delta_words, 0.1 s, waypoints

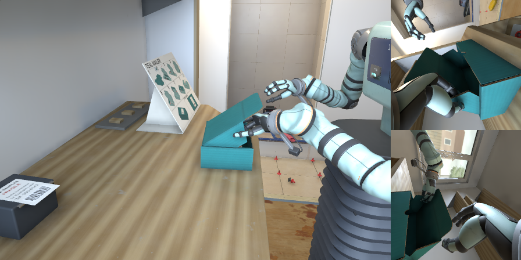R 256 249 997, -89 43 -15, -24 -72 -65, 38, tips 13 14 104, 18 64 105, 4 64 105. L 119 306 792, -86 50 11, 0 22 -97, 0, tips 10 -29 103, 17 -37 103, 4 -42 103. Base. Camera 416, 0 35 94, 100 0 0

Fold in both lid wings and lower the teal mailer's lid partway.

R up 20 near 50 tipnear 17 tipleft 2t500499500i500499500m500500500 L left 1 down 2 near 1 tipright 1t510475489i498519487m500503498 B500500499
